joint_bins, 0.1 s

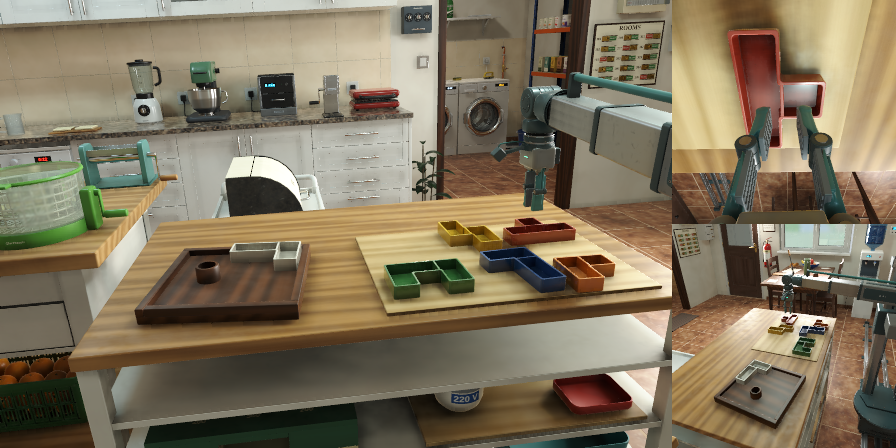R joints 93 93 155 155 0 -94 -94, 13 -768 91, 0 0 -100, 1 -100 0, 24. Torso joints 622. Base. Camera 585 305 453, -9 -94 -33, -99 12 -5

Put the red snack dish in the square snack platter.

128 128 128 128 128 128 128 64 128 128 128 128
